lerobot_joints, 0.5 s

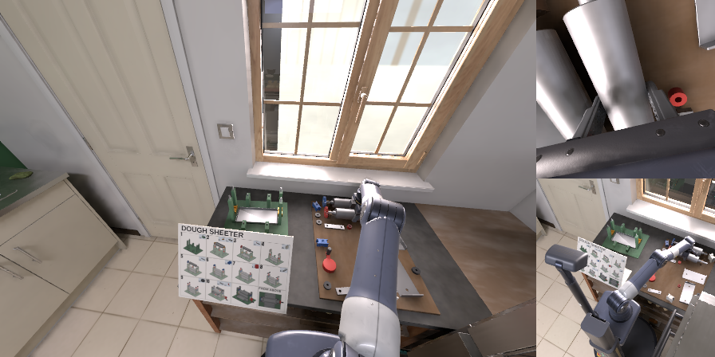R joints 20 81 27 3 65 69, 716 -231 46, 14 0 -99, -99 2 -14, 56. Torso joints 559. Base. Camera 29 161 798, 78 8 -61, 10 -99 0
{"j1.pos": 20.4, "j2.pos": 81.0, "j3.pos": 26.9, "j4.pos": 3.4, "j5.pos": 64.6, "j6.pos": 69.3, "grip.pos": 51, "t1.pos": 559.3, "forward.pos": 0.0, "left.pos": 0.0, "turn_left.pos": 0.0}

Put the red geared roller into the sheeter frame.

{"j1.pos": 20.3, "j2.pos": 73.8, "j3.pos": 27.6, "j4.pos": 3.3, "j5.pos": 71.0, "j6.pos": 69.8, "grip.pos": 41, "t1.pos": 559.7, "forward.pos": 0.0, "left.pos": 0.0, "turn_left.pos": 0.0}
